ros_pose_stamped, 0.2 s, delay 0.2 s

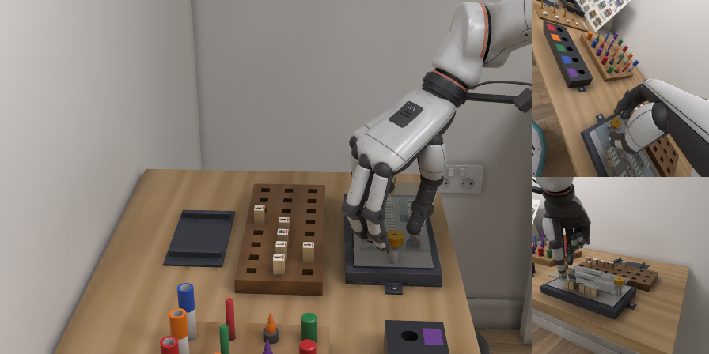R 341 -294 79, 1 -1 -100, 98 21 1, 43, tips 21 34 177, 34 99 178, 9 98 178, -14 57 93, -30 55 84. Base. Camera 781 586 642, -25 -86 -44, -96 28 -2
pose: {position: {x: 0.3407, y: -0.2941, z: 0.0786}, orientation: {x: 0.629, y: 0.778, z: -0.001, w: 0.010}}
gripper: {position: 0.0427}
thumb: {thumb_x: 0.0209, thumb_y: 0.0344, thumb_z: 0.1766}
index: {index_x: 0.0339, index_y: 0.0986, index_z: 0.1779}
middle: {middle_x: 0.0090, middle_y: 0.0982, middle_z: 0.1775}
ring: {ring_x: -0.0140, ring_y: 0.0569, ring_z: 0.0934}
little: {little_x: -0.0303, little_y: 0.0554, little_z: 0.0841}
base: {forward: 0.0000, left: 0.0000, turn_left: 0.000}

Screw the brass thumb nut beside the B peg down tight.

pose: {position: {x: 0.3409, y: -0.2941, z: 0.0774}, orientation: {x: 0.541, y: 0.841, z: 0.000, w: 0.005}}
gripper: {position: 0.0426}
thumb: {thumb_x: 0.0209, thumb_y: 0.0341, thumb_z: 0.1763}
index: {index_x: 0.0337, index_y: 0.0988, index_z: 0.1778}
middle: {middle_x: 0.0089, middle_y: 0.0987, middle_z: 0.1772}
ring: {ring_x: -0.0141, ring_y: 0.0568, ring_z: 0.0934}
little: {little_x: -0.0299, little_y: 0.0555, little_z: 0.0842}
base: {forward: 0.0001, left: -0.0001, turn_left: 0.000}
